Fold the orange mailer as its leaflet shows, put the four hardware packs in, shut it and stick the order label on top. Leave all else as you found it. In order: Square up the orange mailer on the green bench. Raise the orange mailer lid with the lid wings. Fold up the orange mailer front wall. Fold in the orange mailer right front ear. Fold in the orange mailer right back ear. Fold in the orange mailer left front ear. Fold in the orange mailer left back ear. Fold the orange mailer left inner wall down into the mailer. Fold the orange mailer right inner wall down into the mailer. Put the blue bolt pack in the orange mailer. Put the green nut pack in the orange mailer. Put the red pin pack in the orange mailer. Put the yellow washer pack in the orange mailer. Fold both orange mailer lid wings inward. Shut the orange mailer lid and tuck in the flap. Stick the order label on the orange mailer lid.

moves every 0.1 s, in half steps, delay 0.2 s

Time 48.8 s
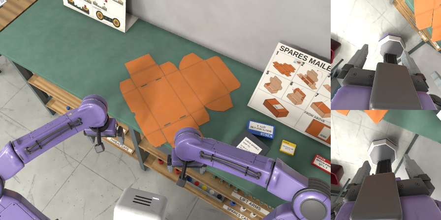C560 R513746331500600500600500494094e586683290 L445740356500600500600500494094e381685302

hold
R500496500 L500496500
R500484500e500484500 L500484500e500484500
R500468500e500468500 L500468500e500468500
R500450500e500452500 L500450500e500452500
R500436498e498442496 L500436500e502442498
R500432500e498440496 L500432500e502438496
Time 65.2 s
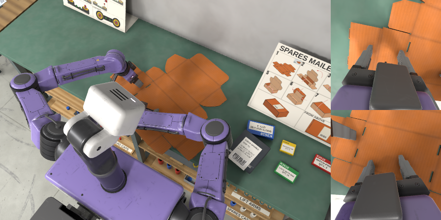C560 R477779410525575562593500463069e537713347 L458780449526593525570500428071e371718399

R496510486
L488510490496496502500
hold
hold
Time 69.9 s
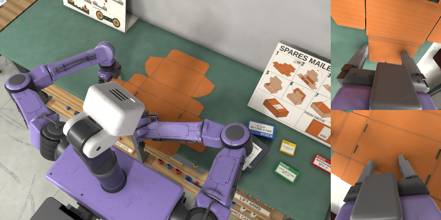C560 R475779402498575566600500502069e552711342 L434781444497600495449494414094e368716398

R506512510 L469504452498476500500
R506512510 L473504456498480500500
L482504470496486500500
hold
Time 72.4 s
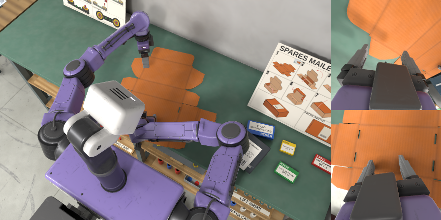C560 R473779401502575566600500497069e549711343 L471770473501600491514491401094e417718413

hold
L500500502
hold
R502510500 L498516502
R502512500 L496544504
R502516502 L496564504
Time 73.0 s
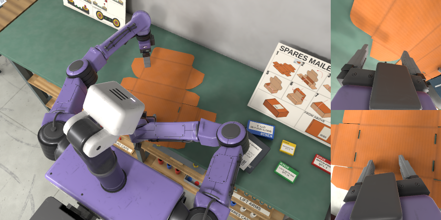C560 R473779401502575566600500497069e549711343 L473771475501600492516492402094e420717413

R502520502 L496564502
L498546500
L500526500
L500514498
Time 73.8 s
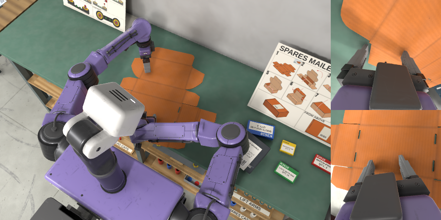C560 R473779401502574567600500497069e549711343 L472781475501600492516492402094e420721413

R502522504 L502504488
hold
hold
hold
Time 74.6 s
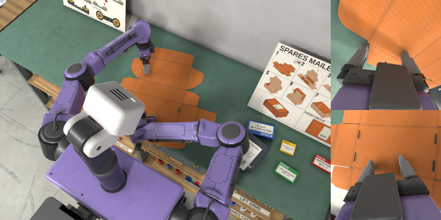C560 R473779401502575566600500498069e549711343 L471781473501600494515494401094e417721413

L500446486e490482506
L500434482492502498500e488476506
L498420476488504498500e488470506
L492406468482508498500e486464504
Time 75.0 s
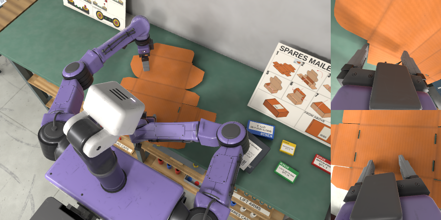C560 R473779400502575566600500498069e549711343 L471774473501600494515494401094e415720413

L479394454478528498500e478458506
L467386440474550500500e472454504
L453382433476570500500e456442503
Re498510500 L443382431480574502500e444424499
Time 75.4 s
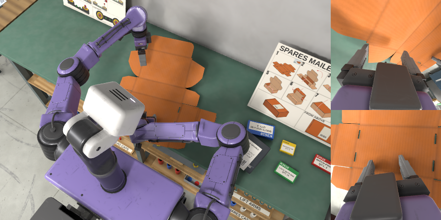C560 R473779400502575566600500498069e549711343 L469759467501599486507486401094e413715414

L445390421484556502500e428408491
L451402405488532502500e416410483
L454420385e406428475
L454436371e400450467
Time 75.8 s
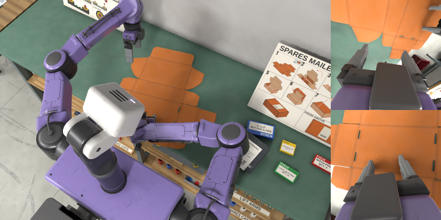C560 R473779400502574567600500498069e549711343 L461741456494597479473478406094e404705414

L452458359e397472461
L450478351e397488455
L450498351e403502453
L450514353e413512453
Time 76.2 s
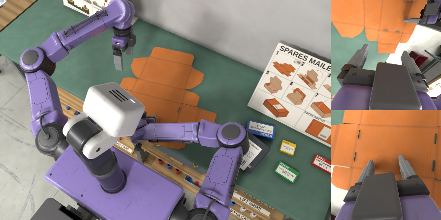C560 R473779400502574567600500498069e549711343 L454731435493597477471476407094e389695409

L452528359
L456540365
L458552375
L464560388
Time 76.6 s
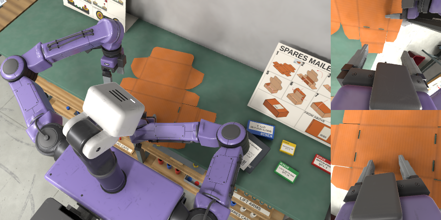C560 R473779400502575567600500498069e549711343 L447732412493597477471476407094e374696402

L471560408
L477552430
L485536458
hold
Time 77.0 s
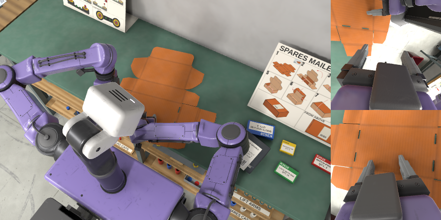C560 R473779400502575567600500498069e549711343 L442740396493597477471476408094e364700395

hold
hold
L500502504498500500500
hold
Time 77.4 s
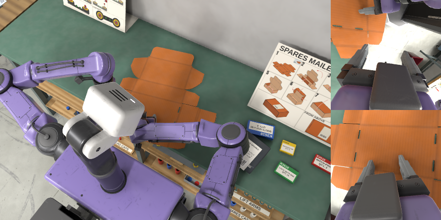C560 R473779400502575567600500498069e549711343 L440744390493597476471475408094e362701392

L502488514498498500500
L508462530500494500500
L519448558504490500500
L531454588506486500500
L542480615506484500500
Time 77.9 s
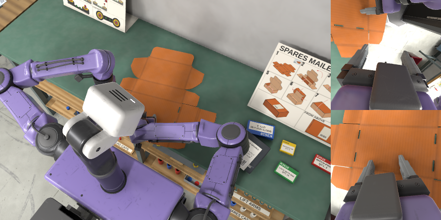C560 R473779400502575567600500498069e549711343 L441741392493597476472475407094e362701393

L550512637506480500500e559496547
L554536653508480500500e565504549
L558550661510478500500e573514551
L560558669510478500500e581516551
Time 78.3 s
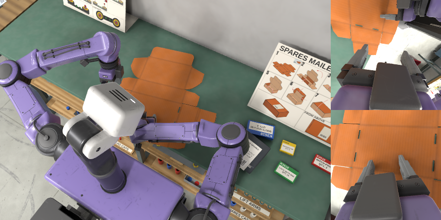C560 R473779400502574567600500498069e549711343 L447737409495597478481478404094e369698398

L562560671510476498500e591522551
L564564673510476498500
L562564673512476498500
L562564669512476500500
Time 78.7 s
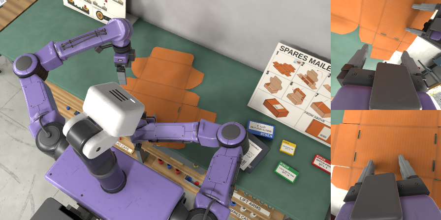C560 R473779400502575567600500498069e549711343 L455744431497598481491481402094e381700407

L560562663512478500500e630526532
L556568649512478500500e634534520
L548580631510480498500
L535596600510482498500
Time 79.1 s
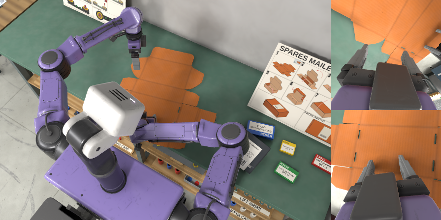C560 R473779400502575567600500498069e549711343 L466754460499599486505486401094e400703413

L521606562510484498500
L508604532508488500500
L502594514506492500500
L500576508
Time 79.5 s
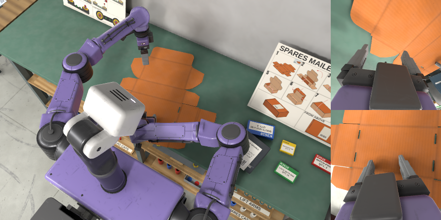C560 R473779400502575567600500498069e549711343 L472768474501600490514490402094e418709414

L500560504
L500544502
hold
L500514498
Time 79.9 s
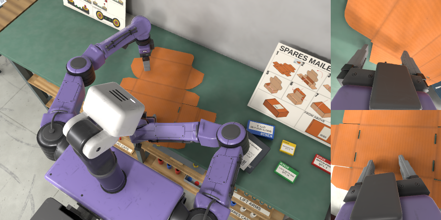C560 R473779400502575567600500498069e549711343 L472779475501600492517492402094e420714414

L500508494
L500506490
L500506486
L500504488
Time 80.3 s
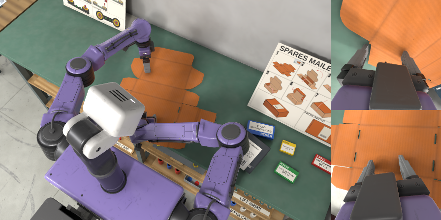C560 R473779400502575567600500498069e549711343 L472781474502600493517493402094e419715414

hold
hold
hold
hold
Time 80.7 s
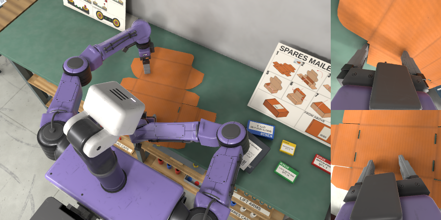C560 R473779400502575566600500498069e549711343 L472781473501600494516494402094e417714414

L502496494e498506498
L502488494
L500474492494500500500
L500460490
L498446488494502500500
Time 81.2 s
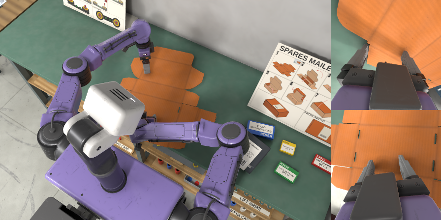C560 R473779400501575566600500498069e549711343 L471780473502600494516494402094e416714414

L498434484494502500500
L496420478488502498500
L492408470484508498500e484468502
L479394456478528498500
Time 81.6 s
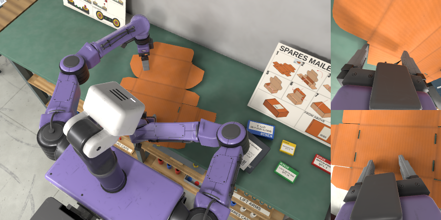C560 R473779400501575566600500498069e549711343 L471772472501600493515493401094e414711414

L465386442476552498500
L453382435476568500500
L445384427478572502500
L449392415484556502500
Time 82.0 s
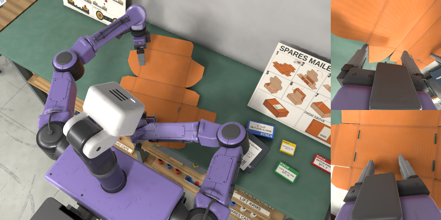C560 R473779400501575566600500498069e549711343 L469759468501599486508486401094e410705414

L453402403488534502500e422452481
L456418385e408460473
L454434371e402470467
L454456359e399478461
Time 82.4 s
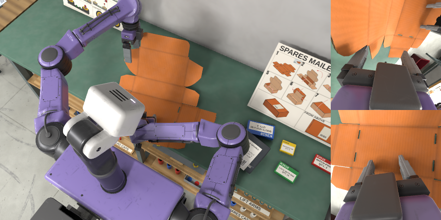C560 R473779400501575567600500498069e549711343 L461741456494597478475477406094e400697413

L452476351e401490457
L452498349e407504455
L452514353e411516453
L454530357
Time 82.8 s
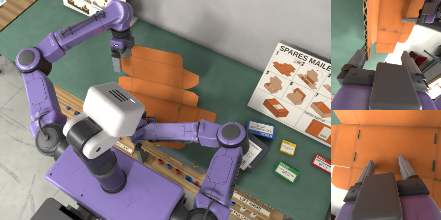C560 R473779400501575567600500498069e549711343 L454731435493597477471476407094e385693407

L456542363
L460554375
L464560388
L471558410
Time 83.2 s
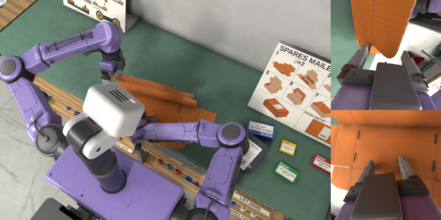C560 R473779400501575567600500498069e549711343 L446733409493597477471476407094e371696400

L477552430
L485536458
L494520480
hold
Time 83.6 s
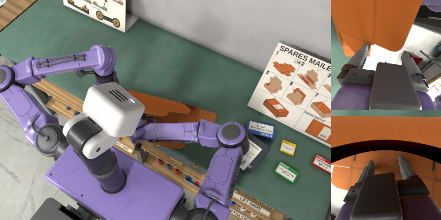C560 R473779400501575567600500498069e549711343 L442741395493597477471475407094e363700394

hold
hold
L511476538
L523450578
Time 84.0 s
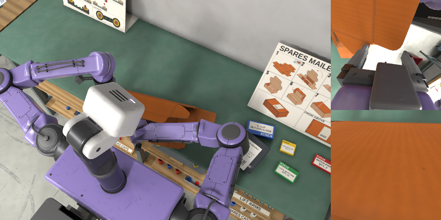C560 R473779400501575567600500498069e549711343 L440744390493597476471475407094e362701392

L538430627
L550430659e581466561
L557444683
L561466695
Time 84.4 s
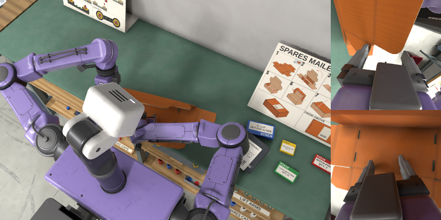C560 R473779400501574567600500498069e549711343 L443738399493597476471475408094e366698396

L561496701
R504518506496502500495 L561524699e629506558
R502506502492504502500 L555550683
R502492494488506502489 L546560655
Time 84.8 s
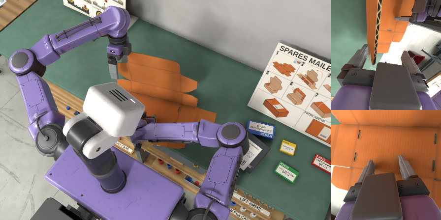C560 R473779400502575567600500498069e549711343 L453731431492596475471473408094e382693406

R502478482484510502500 L525524604
R502466466482510504490e508478498 L507470544
R507464446480512504500e516478494 L488434474
R511472430478512504489e520478492 L479434416506494500500
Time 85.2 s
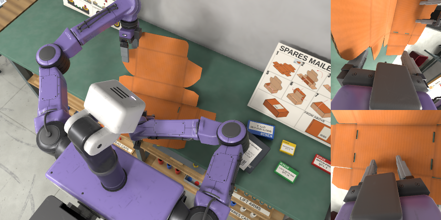C560 R473778400503579562600501494046e549710344 L460737454492596474471473408094e400696413

R519484424476514502500e520478494 L480478378508470502500
R521492422476514502490e518482492 L488528362510438506484
R523498420474516502500 L506586372514400508500
R523500418474516504490 L528626392518372510474
